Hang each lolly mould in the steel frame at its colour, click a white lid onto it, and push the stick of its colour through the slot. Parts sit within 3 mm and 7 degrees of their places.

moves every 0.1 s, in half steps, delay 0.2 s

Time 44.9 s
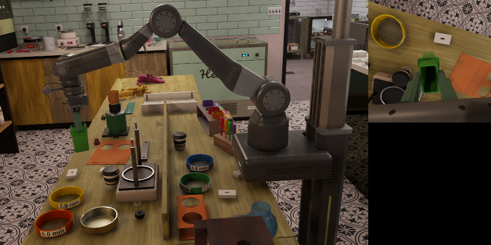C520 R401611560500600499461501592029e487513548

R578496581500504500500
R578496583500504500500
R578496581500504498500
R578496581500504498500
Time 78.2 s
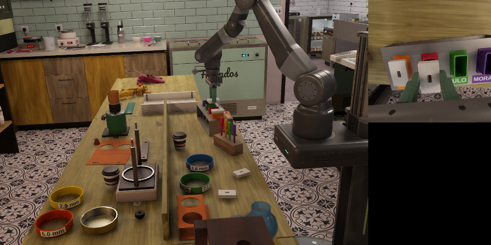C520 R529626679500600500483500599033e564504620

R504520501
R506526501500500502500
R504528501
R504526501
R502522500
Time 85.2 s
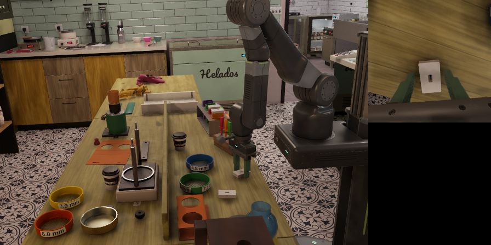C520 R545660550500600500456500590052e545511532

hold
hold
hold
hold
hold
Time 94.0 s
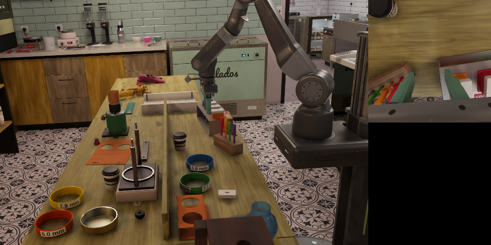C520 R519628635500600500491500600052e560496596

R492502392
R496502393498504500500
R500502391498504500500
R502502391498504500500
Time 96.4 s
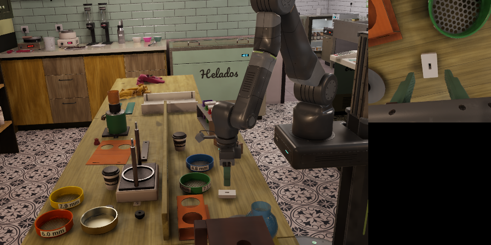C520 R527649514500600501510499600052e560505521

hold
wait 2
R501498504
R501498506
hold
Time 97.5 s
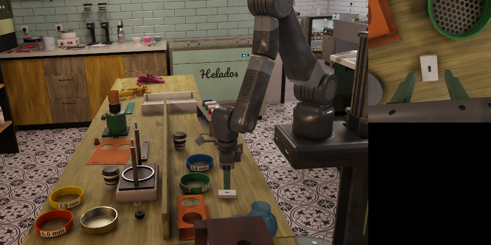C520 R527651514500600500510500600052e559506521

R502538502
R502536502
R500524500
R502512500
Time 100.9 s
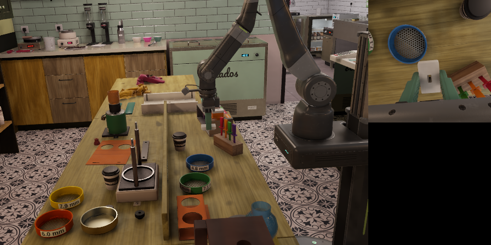C520 R517627594500600500498500600033e562490574

R495496612502496502500
R499494611500496500500
R501494611500496500500
R505494612502496500500
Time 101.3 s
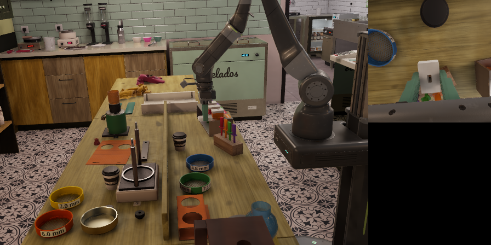C520 R515626618500600499495501600033e561493587

R510496610502496500500
R512494609502494500500
R514494609
R514494609502496500500
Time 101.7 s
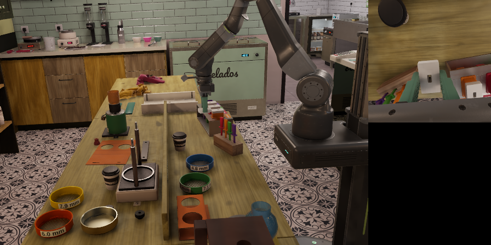C520 R517625643500600499491501600033e560496600

R514494609502496500500
R514494609502496500500
R514494609500496500500
R514494609500496500500
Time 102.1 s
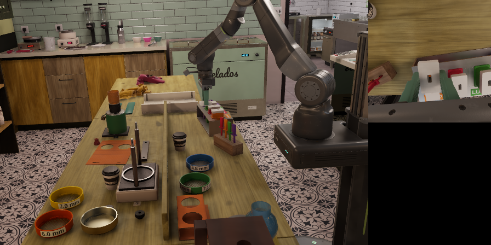C520 R519624667500600500488500599033e561502613

R514494609502496500500
R514494607502496500500
R514496607502496500500
R513502601502496500500
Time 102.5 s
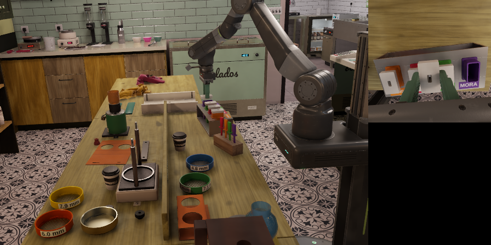C520 R522623695500600499485501599033e561510627

R512508588
R508514560
R506516531
R503510510
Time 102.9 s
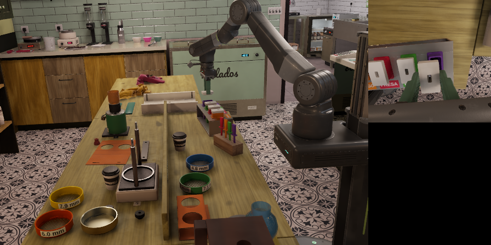C520 R524625711500600500483500599033e561521638

hold
hold
hold
hold
hold
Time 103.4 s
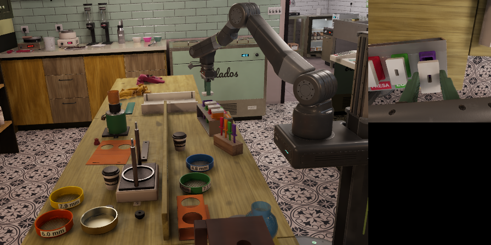C520 R524627712500600500483500599033e560523639

R501496494
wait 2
R503498496
hold
R502500498
R502508498
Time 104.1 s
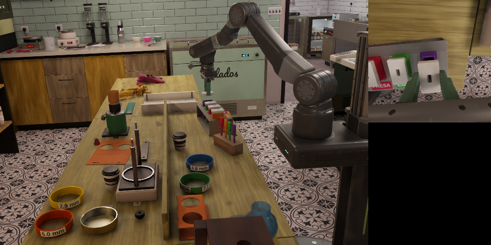C520 R524626712500600500483500599033e561522639

R502518498
R502524498
R502528498
R503528496
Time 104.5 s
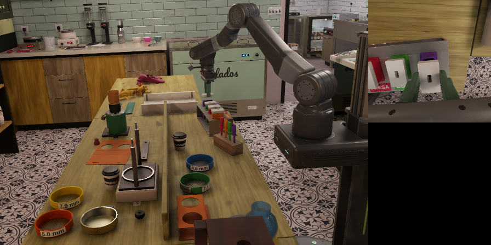C520 R524630712500600500483500599033e560524640

R502522498
R500518498
R502518498
R502520498
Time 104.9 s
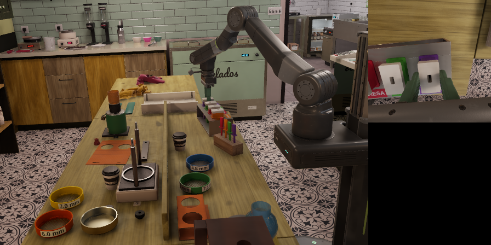C520 R524635712500600500483500599033e559526641

R502526498
hold
hold
R502518498
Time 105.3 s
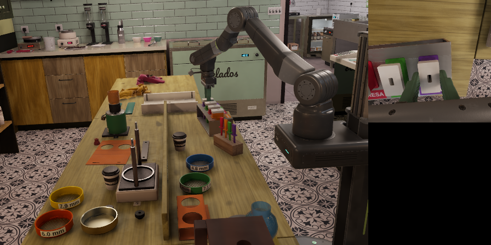C520 R524635712499600500483500599033e559527642

R502508498
R502498498
R502490498
R503488496
hold
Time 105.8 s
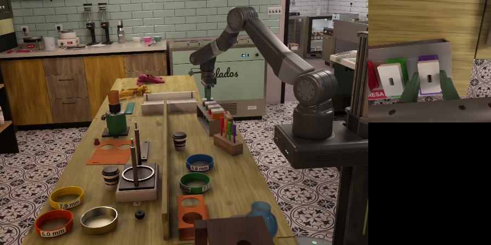C520 R524635712500600500483500599033e559526641

hold
R500496498
hold
hold
hold
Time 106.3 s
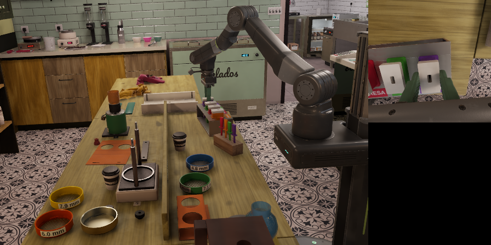C520 R524634712500600500483500599033e559525641

R502504498
R502508498500500500516
R502506498
R502502498
hold
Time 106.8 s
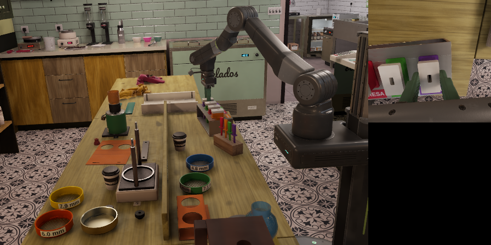C520 R524635712500600500483500599033e559526641

hold
hold
R502496498
R502484498
R501472494500500500477
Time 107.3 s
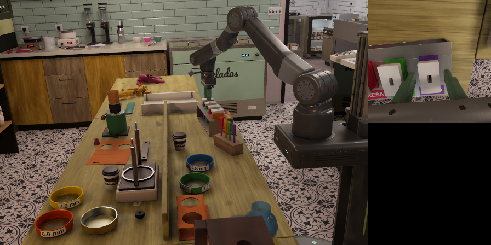C520 R524636712500600500483500599049e559526641

R503464480500504500500
R505462460500512500500
R508470439500522500500
R510480425500532500500
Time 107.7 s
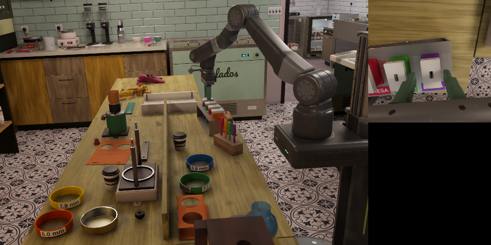C520 R525629708500600500487500599026e560520637

R511486419500538500500
R511490419500538500500
R511492419500538500500
R509494418498538500500
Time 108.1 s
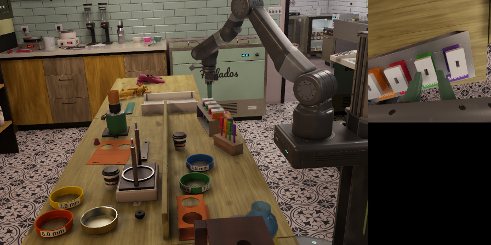C520 R526626693500600500510500599026e563509627

R509494416498538500500
R511494417500536500500
R511494419500536500500
R511494419500538500500
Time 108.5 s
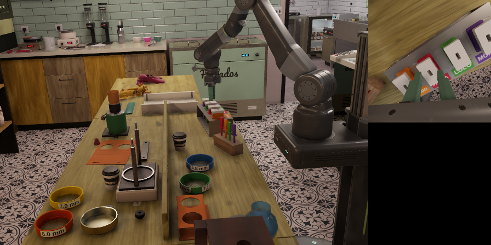C520 R528625675500600500538500592026e565501617

R509496418500538500500
R509496418498538500500
R511494419498538500500
R511494419500538502500
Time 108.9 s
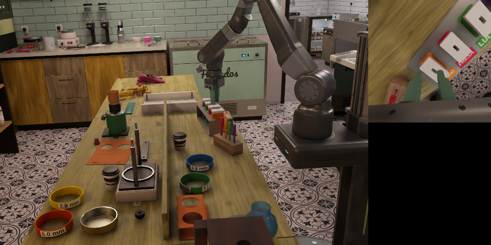C520 R530624658500600501563499578026e567495607

R509494416500536502500
R509496416500536500500
R511496419498536500500
R510496423498532500500
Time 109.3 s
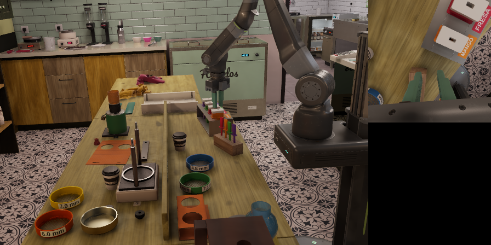C520 R532623638500600501584500554026e570490596

R508498441500520500500
R505500460500508500500
R502502482
R501500494
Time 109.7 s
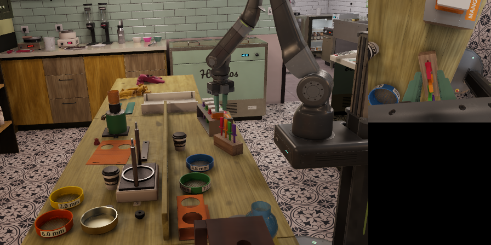C520 R534623625500600501592500540026e572487589

hold
hold
R502512500500496500500
R502528500500492500500
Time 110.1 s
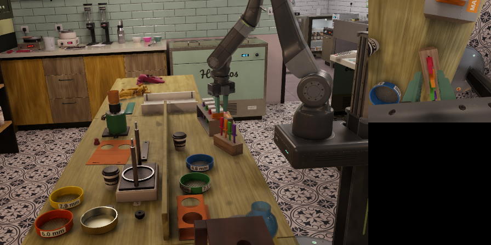C520 R534623624500600500592500540026e572487589

R502540500500490500500
R500544500500492500500
R502540500500494500500
R502532498
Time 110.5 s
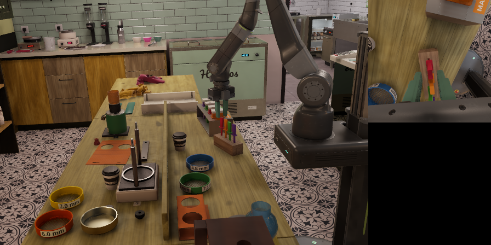C520 R534632624500600500589500546026e565491592

R502516498
hold
hold
R502498498500500500474
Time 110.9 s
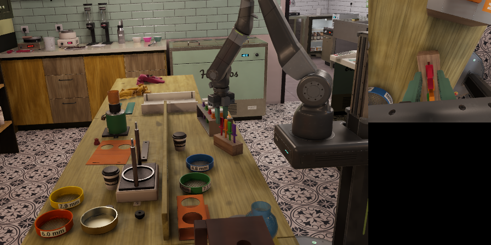C520 R534635624500600500588500547026e562494594

hold
hold
hold
hold
hold
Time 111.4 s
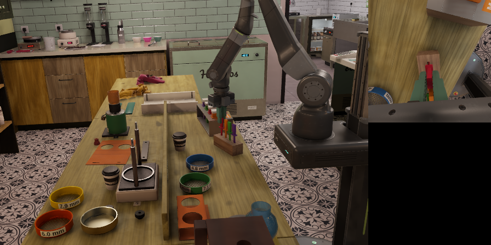C520 R534635624500600500588500547007e562494594

R502492498
R502480498
R502458498
R500434500
R502422502500492500500
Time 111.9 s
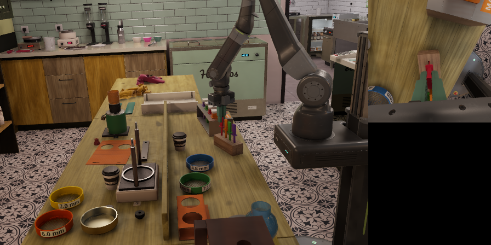C520 R534631624500600500588500547007e566491592

R501424506500480500500
R500432516500470500500
R499442526500464500500
R497452538500464500500
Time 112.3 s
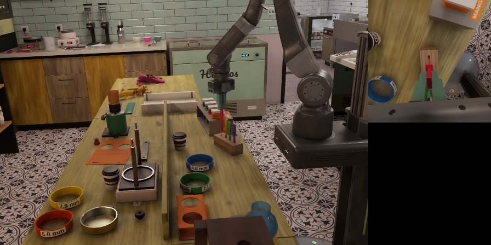C520 R534616625500600500583500555007e578485587

R498462546500464500500
R499472554500464500500
R496480558500464500500
R496486560500464500500
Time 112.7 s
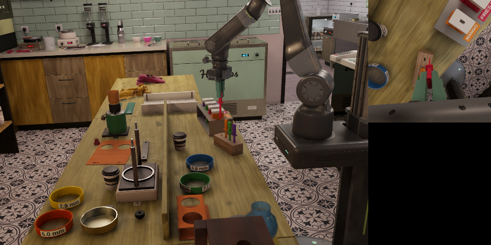C520 R533607634500600499565501576007e582484589

R496490560502464500500
R498490560502464500500
R498490560502464500500
R496490560500464500500
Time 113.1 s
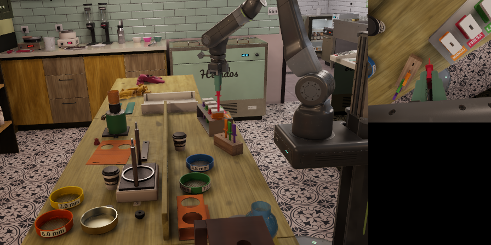C520 R532604648500600499542501591007e579486596

R496490560500462500500
R498492562502462500500
R498494560502464500500
R496496560502464500500
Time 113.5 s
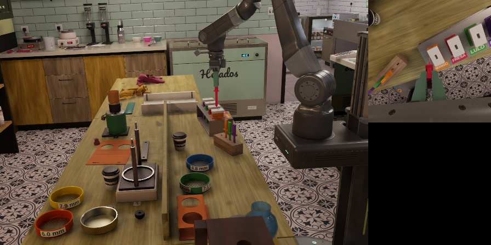C520 R531602662500600499514501599007e576489603

R496498560500466500500
R497504550500472500500
R499512534502484500500
R500512516502494500500
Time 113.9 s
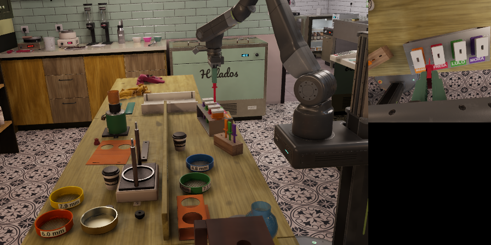C520 R530602675500600499488501599007e573494611

R501504504
hold
R502498498
hold
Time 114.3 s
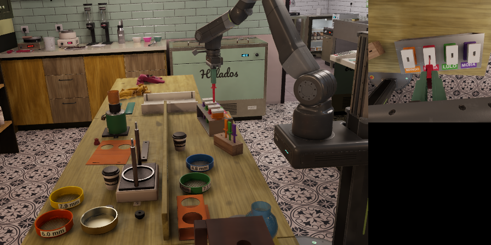C520 R530604679500600500483500599007e572495613

R500504498
R500514498
R503524496
R503526496
R500532498
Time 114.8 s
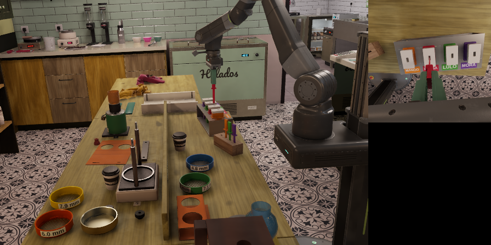C520 R530606679500600500483500599007e571496614

R500544498
R502556498
R500564498
R500562498
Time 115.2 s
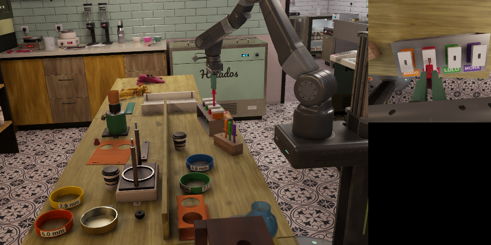C520 R530615679500600500483500599007e568499617

R500552498
R500542498
R500532498
R500520498502500500500
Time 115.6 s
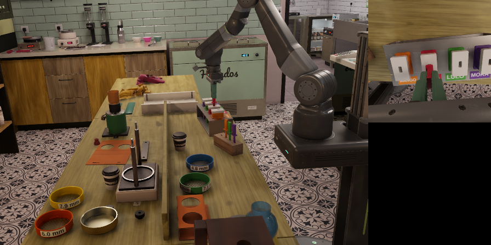C520 R530624679500600500483500599007e564504621

R500506498
R500498498
R500490498
R502488498
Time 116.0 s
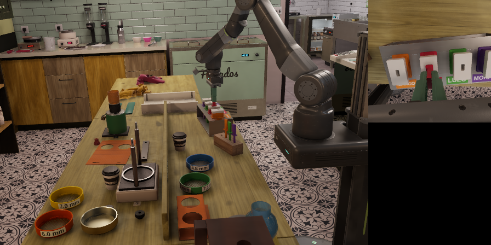C520 R530627679500600500483500599007e564504621

R503490496
hold
hold
hold
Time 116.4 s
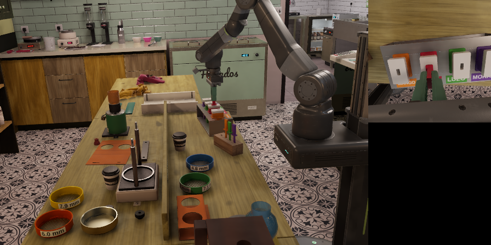C520 R530625679500600500483500599007e565503620

R502504498
R502508498500500500517
R502506498
hold
hold
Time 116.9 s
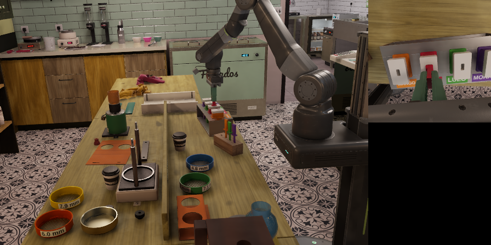C520 R530627679500600500483500599019e564504621

R500496500
R500486500
R502474498500500500503
R503464496
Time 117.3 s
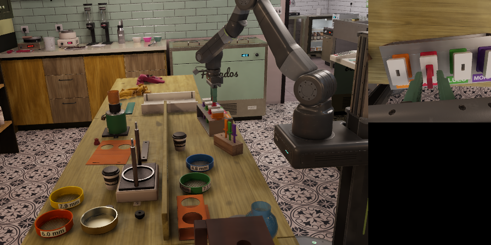C520 R530626679500600500483500599024e564504621

R503462490500502500500
R505474474500510500500
R506488456500518500500
R507496446500526500500
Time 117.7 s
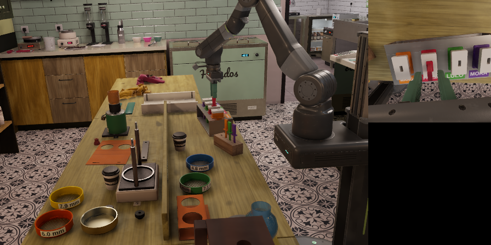C520 R530619677501600500486500599027e567500617

R507500444500534500500
R507502444500536500500
R507502444500536500500
R509502445500536502500
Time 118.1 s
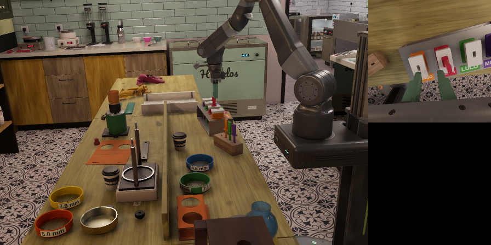C520 R531619667501600500507500600027e569496610

R510502443500536502500
R507500444500534500500
R507502444500534500500
R507502444500536500500
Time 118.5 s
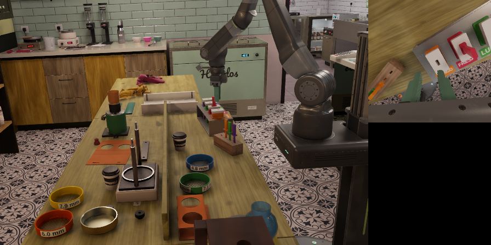C520 R533620655500600500533500594027e571492604

R509502445498536500500
R509502445498536500500
R507502444500536500500
R507502444500536500500
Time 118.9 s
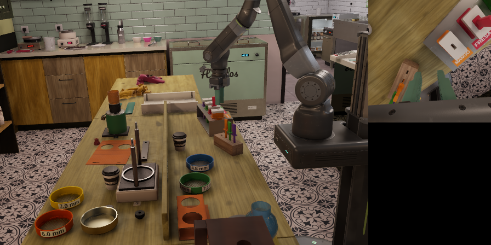C520 R535620643500600500557500582027e572489597

R509502445500536502500
R509502445500536502500
R508502443500534500500
R507504444500534500500
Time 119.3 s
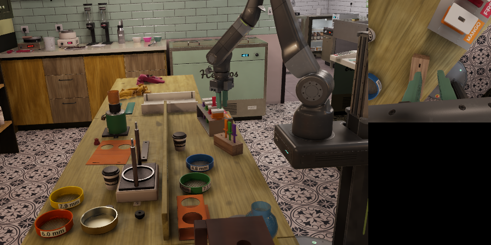C520 R536621631500600500578500563027e574487591

R507504446500532500500
R506504456498522500500
R506504469498512500500
R504504482
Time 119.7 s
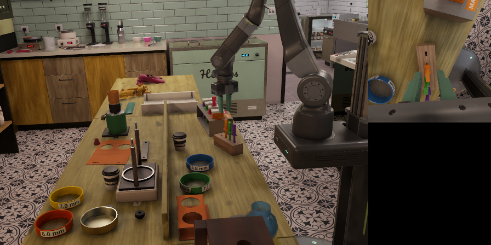C520 R538622619500600501591500542027e575486586

hold
hold
hold
hold
